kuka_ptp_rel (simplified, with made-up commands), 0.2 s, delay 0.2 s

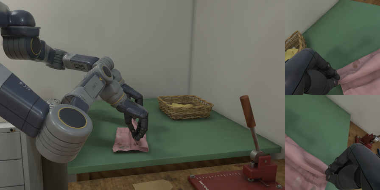R joints 5 59 -77 92 23 -85 71, 490 84 60, 4 8 -100, 99 14 5, 0, tips 15 41 125, 21 50 126, 3 46 125, -12 47 122, -28 49 109. L joints 78 75 -99 112 46 -56 49, 483 294 62, 5 -5 -100, -100 -7 -5, 0, tips 12 -43 124, 22 -50 125, 2 -49 125, -12 -47 122, -27 -49 109. Torso joints 526. Base. Camera 472 -776 385, 4 98 -21, 100 -4 2

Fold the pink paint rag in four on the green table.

R: PTP_REL {A1 0.03, A2 -0.06, A3 -0.04, A4 0.01, A5 -0.05, A6 0.03, A7 0.01}
R: GRIP(0.2)
L: PTP_REL {A1 0.09, A2 0.00, A3 -0.04, A4 0.01, A5 0.01, A6 0.06, A7 -0.05}
L: GRIP(0.6)
